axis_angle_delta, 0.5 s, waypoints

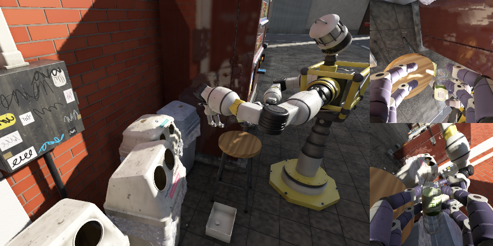R 399 531 742, 11 99 -4, 47 -2 88, 52, tips 30 -38 234, 29 40 234, -29 39 234, -29 -37 234. L 505 653 747, -2 -64 -77, 31 -73 60, 84, tips 30 55 234, 29 -55 234, -29 -55 234, -29 55 234. Camera -320 1735 1440, 66 -57 -48, -66 -75 -1

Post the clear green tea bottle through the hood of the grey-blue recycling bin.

right position: 0.0 0.0 0.0; gripper: 3.7; thumb: 0.0 1.7 -0.6; index: 0.0 -2.3 -0.6; middle: 0.0 -2.1 -0.5; ring: 0.0 2.2 -0.6
left position: 0.5 -6.3 -0.4; rotation: -0.99 -0.07 -0.13 5.1; gripper: 8.5; thumb: 0.0 0.0 0.0; index: 0.0 -0.1 0.0; middle: 0.0 0.0 0.0; ring: 0.0 0.0 0.0
